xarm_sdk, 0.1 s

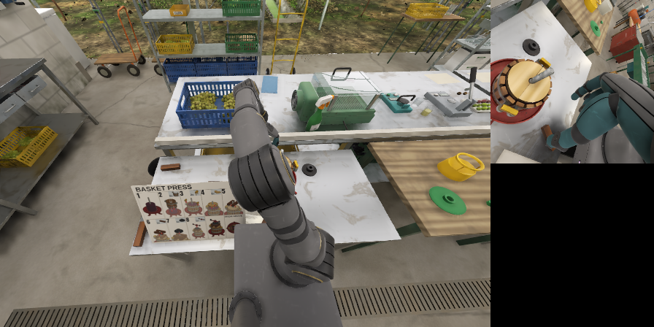R 420 64 337, -12 18 -98, -19 -97 -15, 43, tips 13 1 105, 13 77 105, 5 37 62. Base. Camera 11 157 807, 58 -2 -82, -4 -100 0
arm.set_servo_cartesian([420.1, 64.3, 337.1, -171.2, 8.5, -9.8])
arm.set_gripper_position(452)
arm.move_thumb(12.7, 1.2, 104.7)
arm.move_index(12.6, 76.8, 105.3)
arm.move_middle(5.4, 36.6, 62.1)
base.move(0.0, 0.0, 0.0)

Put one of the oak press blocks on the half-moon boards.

arm.set_servo_cartesian([420.3, 79.4, 341.6, -171.4, 7.1, -5.1])
arm.set_gripper_position(450)
arm.move_thumb(12.7, 1.0, 104.7)
arm.move_index(12.6, 76.9, 105.3)
arm.move_middle(5.4, 36.9, 61.7)
